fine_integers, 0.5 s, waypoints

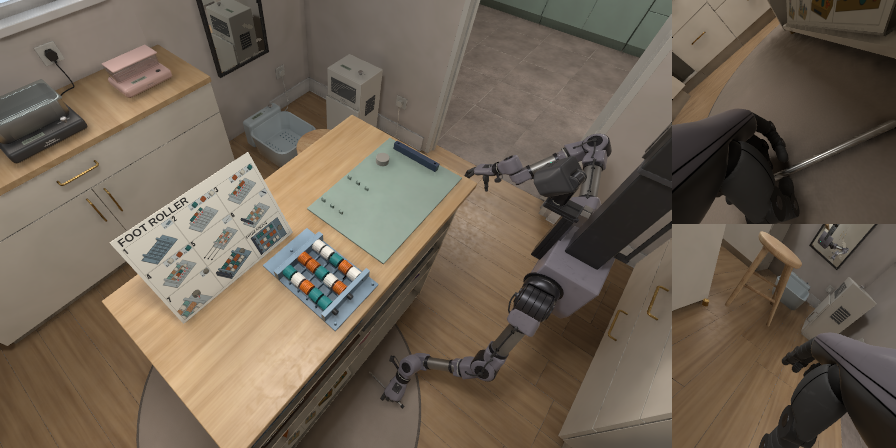R 487 -386 454, 0 0 -100, 100 0 0, 96, tips 15 -12 123, 26 105 124, 5 106 125, -16 106 122, -40 102 103. L 261 604 12, 0 0 -100, 5 -100 0, 8, tips 16 -30 109, 22 -63 110, 5 -44 75, -11 -40 66, -27 -38 60. Base. Camera 228 1024 1837, 38 -44 -81, -76 -65 0
48737,-38639,45416,22212,22215,1,9600,1503,-1208,12306,2592,10544,12443,500,10634,12532,-1610,10619,12174,-3973,10203,10318,26073,60386,1153,31387,839,-1,850,1567,-2981,10870,2233,-6300,10971,500,-4362,7486,-1125,-3958,6641,-2704,-3763,5985,0,0,0

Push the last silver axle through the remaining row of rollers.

48731,-38629,45412,22213,22215,1,9600,1499,-1201,12307,2592,10539,12445,500,10631,12533,-1610,10615,12175,-3972,10200,10320,26074,60386,953,31384,841,3,520,1567,-3281,10870,2233,-5900,10971,500,-4333,7413,-1133,-3949,6640,-2706,-3763,5994,-2,-15,-2
